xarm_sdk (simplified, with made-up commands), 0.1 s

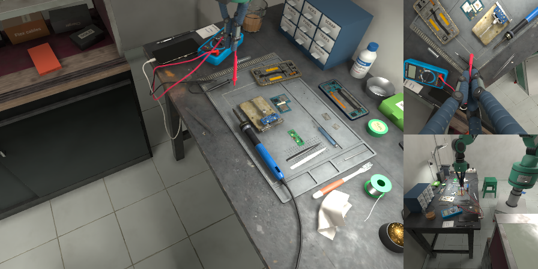R 734 -554 922, -1 0 -100, -92 -39 1, 5. Camera 107 -440 1395, 58 -3 -81, -5 -100 0
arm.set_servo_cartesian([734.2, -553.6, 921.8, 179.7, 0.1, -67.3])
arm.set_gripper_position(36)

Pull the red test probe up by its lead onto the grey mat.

arm.set_servo_cartesian([744.4, -587.0, 919.1, 180.0, 0.0, -67.3])
arm.set_gripper_position(0)
